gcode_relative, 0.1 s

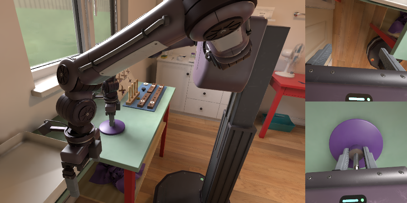R 515 40 39, 0 0 -100, 29 -96 0, 32. L 424 463 155, 0 0 -100, 0 -100 0, 110. Base. Camera 212 782 568, 11 -89 -45, -98 -16 7

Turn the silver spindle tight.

T1 G91 G1 X-0.3 Y0.0 Z0.0 A0.2 B0.0 C-1.1 S0.0
